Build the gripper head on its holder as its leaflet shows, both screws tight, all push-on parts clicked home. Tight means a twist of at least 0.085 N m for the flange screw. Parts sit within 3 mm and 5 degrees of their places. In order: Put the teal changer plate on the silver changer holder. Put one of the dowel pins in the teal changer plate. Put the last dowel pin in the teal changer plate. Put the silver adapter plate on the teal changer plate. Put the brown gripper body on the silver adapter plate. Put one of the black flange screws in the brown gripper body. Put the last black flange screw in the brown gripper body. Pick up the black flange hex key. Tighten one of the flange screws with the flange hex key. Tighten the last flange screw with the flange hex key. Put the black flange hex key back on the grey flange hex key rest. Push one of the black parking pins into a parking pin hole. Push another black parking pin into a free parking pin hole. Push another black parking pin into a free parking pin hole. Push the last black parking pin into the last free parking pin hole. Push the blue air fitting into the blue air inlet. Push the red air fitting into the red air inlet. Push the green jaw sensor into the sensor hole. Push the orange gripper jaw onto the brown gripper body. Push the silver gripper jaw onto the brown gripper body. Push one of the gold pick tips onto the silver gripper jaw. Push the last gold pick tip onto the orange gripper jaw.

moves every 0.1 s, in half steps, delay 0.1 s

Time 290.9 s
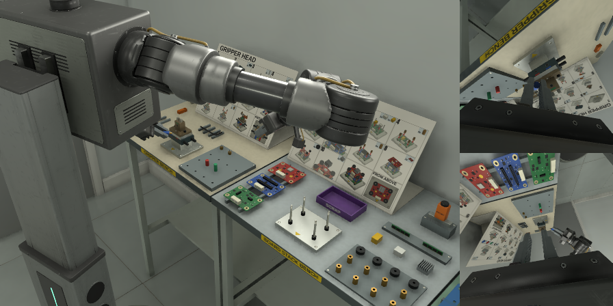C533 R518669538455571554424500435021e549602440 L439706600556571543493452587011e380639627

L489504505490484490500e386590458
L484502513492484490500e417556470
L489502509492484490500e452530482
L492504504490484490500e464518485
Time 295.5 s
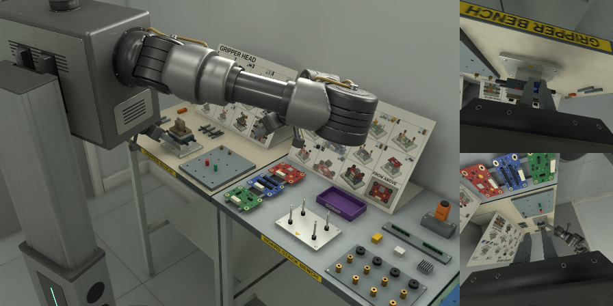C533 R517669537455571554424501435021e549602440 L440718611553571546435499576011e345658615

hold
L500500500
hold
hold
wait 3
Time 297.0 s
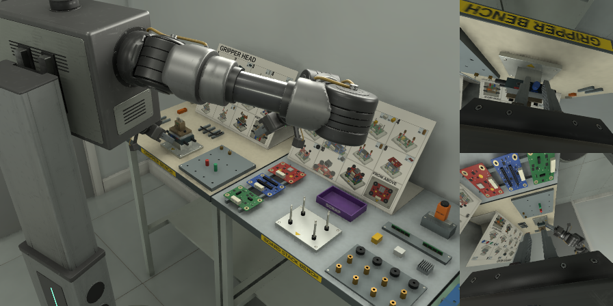C533 R518669538455571554424500435021e549602440 L440718611553571546435499576024e345658615

hold
hold
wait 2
L490488493
L483478486
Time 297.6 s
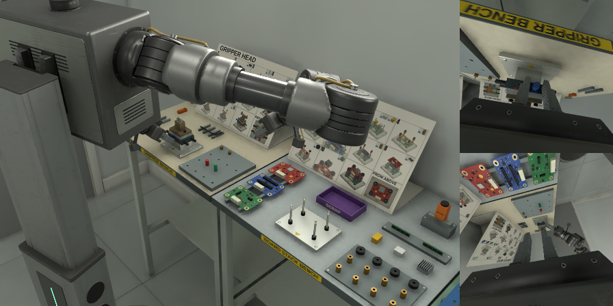C533 R518669538455571554424500435021e549602440 L440718611553571546435499576024e345658615

L483468479507508505500
L491466474515522510500
L507470476527542521500
L523480477537558530500e538468533
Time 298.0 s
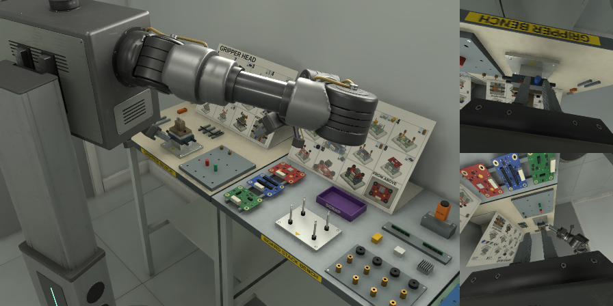C533 R517669538455571554424500435021e549602440 L437712607554570546441494580024e345657616

L532484478542566534500e544460538
L535486478544568535500e541460535
L533488477545568533500e543464529
L534492475545568530500e548464526
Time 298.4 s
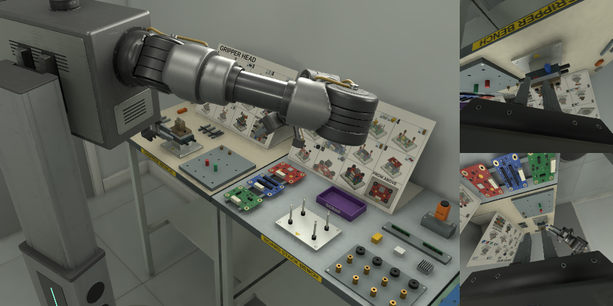C533 R518669538455571554424500435021e549602440 L443709603558571541485460590024e354650623

L536494472546570529500e553464522
L536498472548572528500
L538500470548572528500
L539500471550572529504
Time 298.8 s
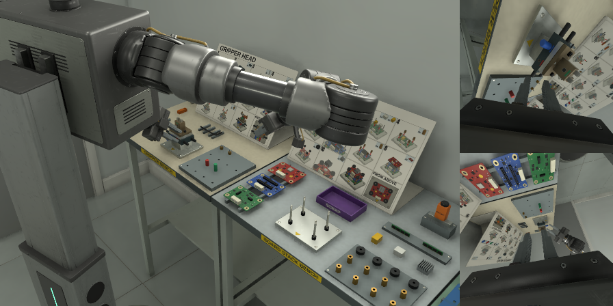C533 R517669538455571554424500435021e549602440 L451707598562571535538434565024e365642628

L539500471550570527500
L538500473551570525500e577456504
L538500473553570522497
L539500471553572522500
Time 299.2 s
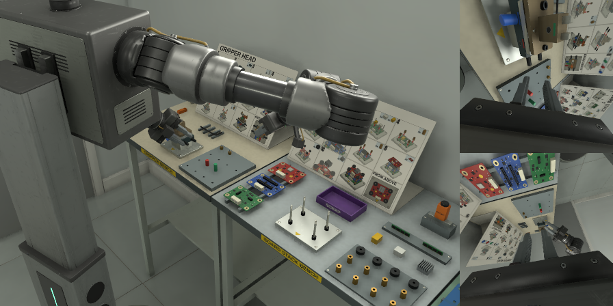C533 R517669538455571554424500435021e549602440 L459708592564571529572431511028e379634630

L538500473551570521500e560468490
L537500474551570521500e540486488
L535500473554570517500e531496487
L535500473555572516500e526498486
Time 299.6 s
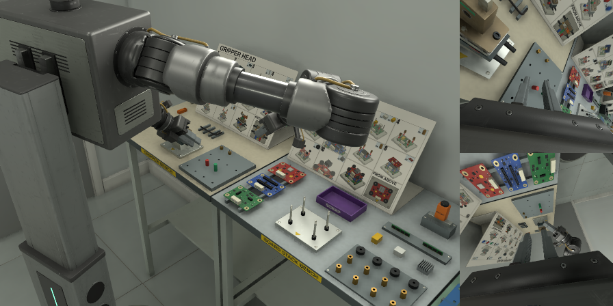C533 R518669537454571554424500435021e549603440 L468708586567571522570450449026e393627628

L535498473556572514500e526498486
L535500478554568513504e528494488
L527514482542554509500e522504486
L518526488528536505500e510516485
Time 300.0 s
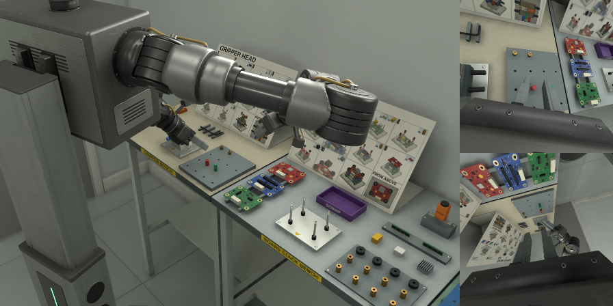C533 R517669538455571554424500435021e549603440 L475708581569571516536486408025e399626625

L507528493515518503497e498524489
L499522497e490524493
L498512499e489516498
L500506500498500499500
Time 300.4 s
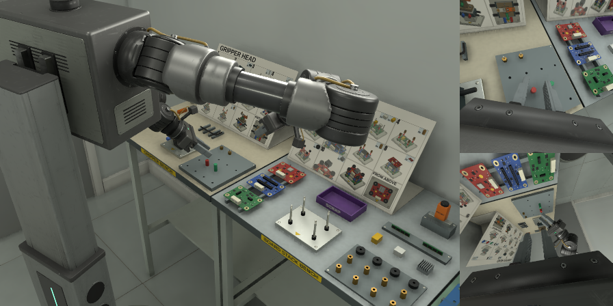C533 R518669538455571554424500435021e549602440 L477713579569571514520500402026e400630623

hold
hold
hold
hold
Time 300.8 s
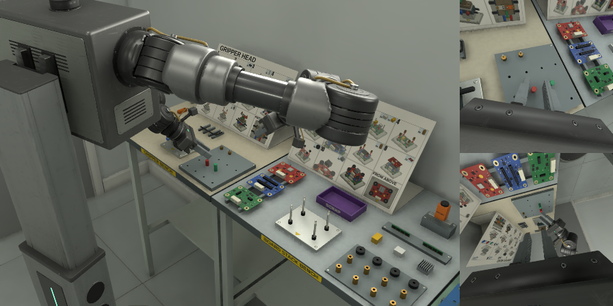C533 R518669538455571554424500435021e549602440 L477714579569571513520499402026e399631622

hold
L500506500
L498514499e491520496
L498524499503500499500e481534492
L497530501e485532490
L499530502e491526489
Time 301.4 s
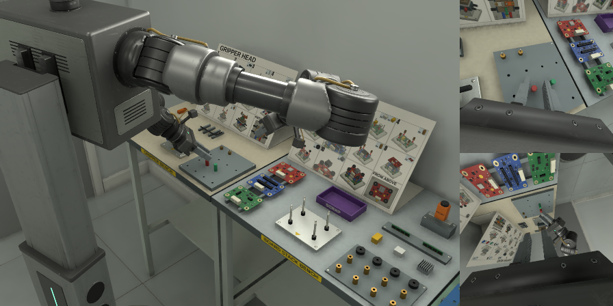C533 R518669537455571554424500435021e549603440 L477716579569571514520500402026e397635622

L498526499e490524490
L498520499e486524493
L500512500e486518495
Le489510498
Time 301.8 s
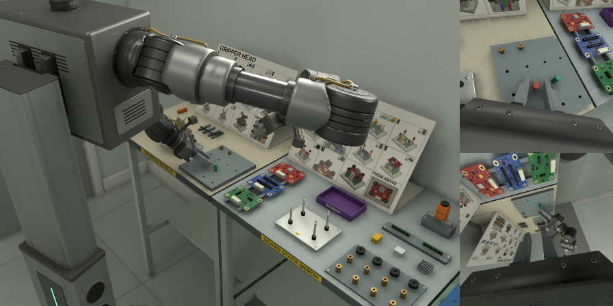C533 R518669538455571554424500435021e549603440 L477722579569571514520500402026e395640619

L500500500
hold
L500500500500500500474
hold
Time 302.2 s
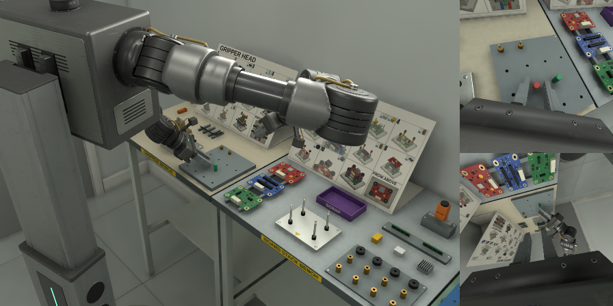C533 R518669538455571554424500435021e549602440 L477722579569571514520500402026e394642619

hold
hold
hold
hold
L500492500
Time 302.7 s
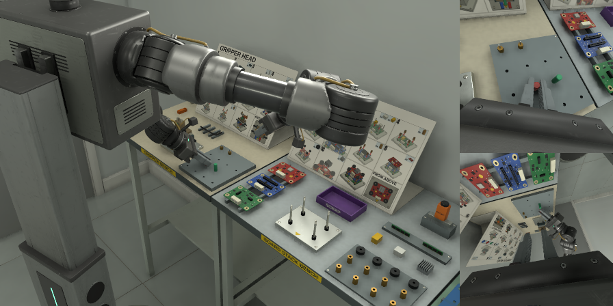C533 R518669538455571554424500435021e549602440 L477722579569571514520500402011e394642619

L500484500
L500470500
L497460501498498499500
L493458503489488498500
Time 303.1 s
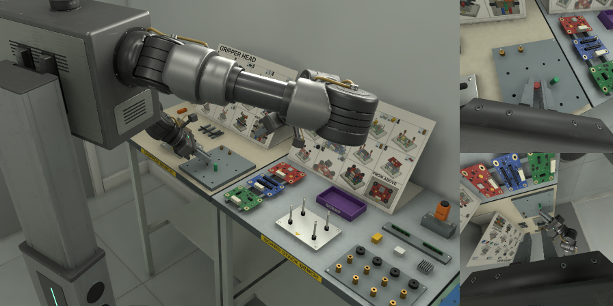C533 R518669538455571554424500435021e549602440 L477718579569570514520500402011e394640620

L487462505477474494500
L476478510464456490500
L469492513453440487500
L465500515449434487500
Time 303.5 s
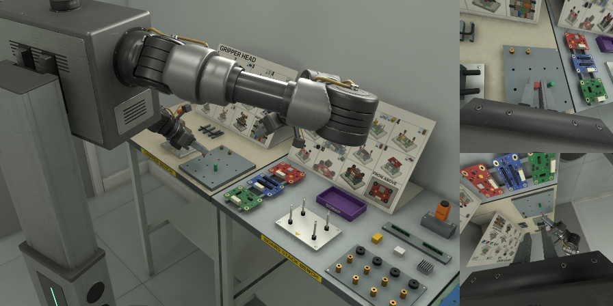C533 R518669538454571554424500435021e549602440 L474712581569570517541481411011e387641623

L464500517447432486500
L466500518447432486500
L467500516447432486500
L465500515449432482500
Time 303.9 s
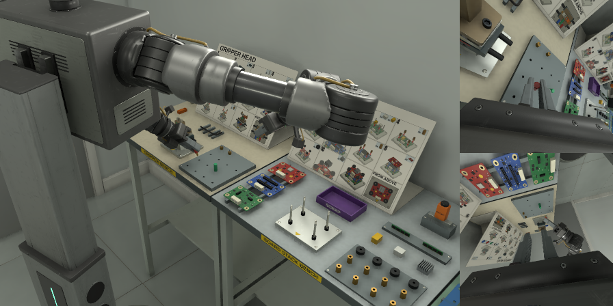C533 R518669538455571554424500435021e549602440 L466712584566571523572448454011e372653619

L465500515450432481500e451534476
L464498517451432476500e456530475
L466498518449430475500e457530471
L464500517449428475500e459532465
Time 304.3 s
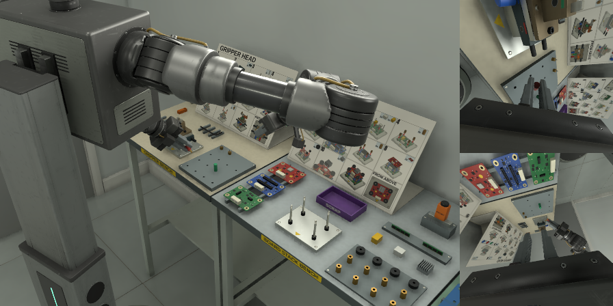C533 R518669538454571554424500435021e549603440 L459712587564571529570430515011e361661613

L464500517449428475500
L464500517452430474500
L464500517450428473500
L463500518450428471500
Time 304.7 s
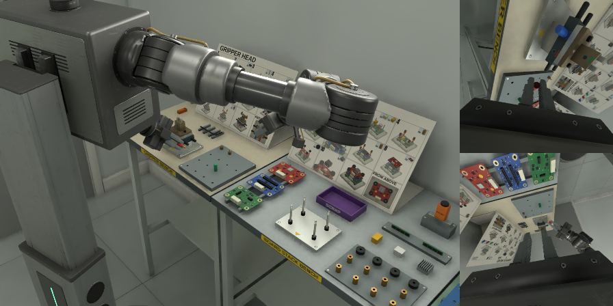C533 R518669538455571554424500435021e549602440 L451711590561571535536436568011e352667605

L463500518452428467500
L465500520456430465500
L466500518456430465500e478524451
L464500517455428467500e481522453
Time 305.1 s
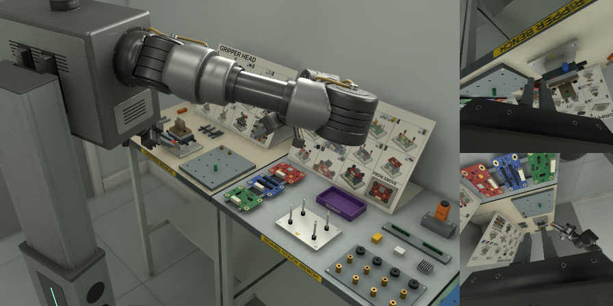C533 R518669538455571554424500435021e549602440 L445711594558571540487459590011e345673595

L467504516457432468500e482518456
L480514518466446475500e482510473
L495524521478464483500
L511530522490482490500
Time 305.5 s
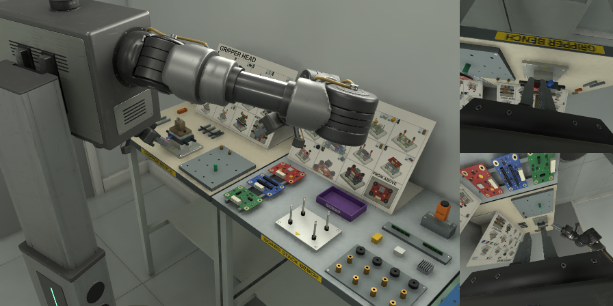C533 R518669537455571554424500435021e549602440 L438713597554571546438496579011e341677587

L521530522
L520518516
L513504509
L505498503
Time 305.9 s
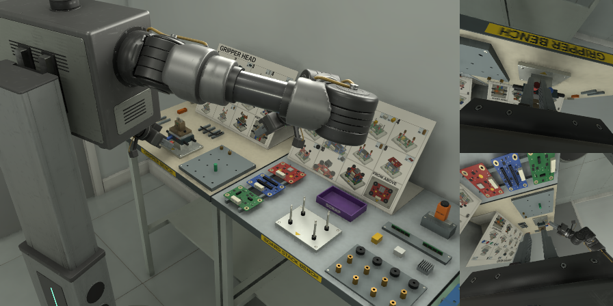C533 R518669538455571554424500435021e549602440 L442718602553571547434500575011e341676588

L502500501
L500500500
hold
hold
hold
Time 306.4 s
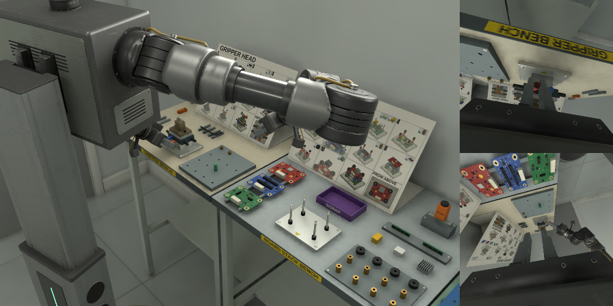C533 R518669538455571554424500435021e549602440 L442718602553571546435500576011e341676588

hold
L502500501
L502500504
L504500505
L505502506
L508502506
